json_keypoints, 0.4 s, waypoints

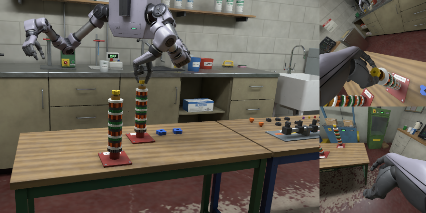R 484 -317 323, -18 42 -89, 95 31 -5, 40, tips 15 9 124, 24 84 126, 5 43 74, -11 40 66, -27 38 59. L 507 390 282, 0 0 -100, -24 97 0, 11, tips 15 -28 124, 22 -64 125, 5 -43 64, -12 -41 57, -27 -39 52. Base. Camera 1645 1095 493, -86 -46 -24, -48 88 6
{"right": {"points": [505.8, -367.1, 430.3, 455.7, -326.5, 324.7, 512.6, -307.8, 321.9], "thumb": [15.2, 8.6, 124.3], "index": [23.8, 83.7, 125.5], "middle": [5.0, 43.2, 74.1], "ring": [-11.3, 40.0, 65.8], "little": [-27.1, 37.7, 59.4]}, "left": {"points": [507.2, 389.9, 402.2, 503.8, 405.1, 282.2, 511.1, 374.8, 282.2], "thumb": [14.8, -27.6, 124.0], "index": [22.0, -64.2, 125.4], "middle": [5.0, -43.3, 63.8], "ring": [-11.6, -41.2, 57.3], "little": [-27.5, -39.0, 52.1]}, "base": [0.0, 0.0, 0.000]}

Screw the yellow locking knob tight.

{"right": {"points": [505.1, -366.9, 429.9, 455.1, -326.1, 324.4, 511.5, -307.6, 321.6], "thumb": [15.1, 8.7, 124.3], "index": [23.3, 83.9, 125.5], "middle": [5.0, 43.3, 73.4], "ring": [-11.4, 40.4, 66.0]}, "left": {"points": [506.9, 390.6, 403.2, 504.4, 400.1, 283.2, 508.5, 380.6, 283.2], "thumb": [16.3, -43.8, 119.2], "index": [21.1, -49.0, 120.0], "middle": [5.0, -45.0, 62.2], "ring": [-11.7, -42.8, 55.7], "little": [-27.5, -40.0, 51.3]}}
